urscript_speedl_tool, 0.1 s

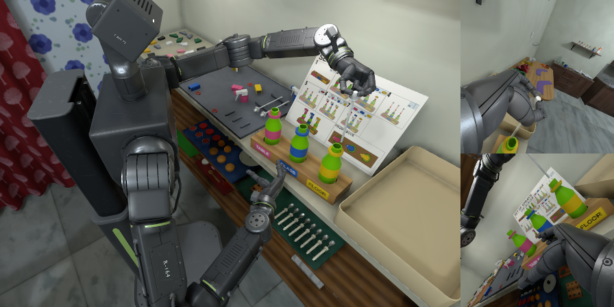R 80 633 560, -34 0 94, 94 0 34, 81, tips 13 -10 103, 18 89 104, 3 90 105, -11 90 102, -24 88 86. L 292 384 564, -33 42 -85, -93 3 38, 3, tips 14 -27 90, 15 -47 92, 5 -37 53, -9 -36 47, -18 -35 43. Base. Camera 1569, -3 71 70, 100 4 0

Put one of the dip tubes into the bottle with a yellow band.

speedl(in_tool([0.000, 0.000, 0.000, 0.00, 0.00, 0.00]), a=5) # right
rq_move(0) # right
set_thumb([0.000, 0.000, 0.000]) # right
set_index([0.000, 0.000, 0.000]) # right
set_middle([0.000, 0.000, 0.000]) # right
set_ring([0.000, 0.000, 0.000]) # right
set_little([0.000, 0.000, 0.000]) # right
speedl(in_tool([-0.007, 0.004, -0.001, -0.03, 0.11, -0.06]), a=5) # left
rq_move(255) # left
set_thumb([0.000, 0.000, 0.000]) # left
set_index([0.000, 0.000, 0.000]) # left
set_middle([0.000, 0.000, 0.000]) # left
set_ring([0.000, 0.000, 0.000]) # left
set_little([0.000, 0.000, 0.000]) # left
set_base([0.000, 0.000, 0.00])
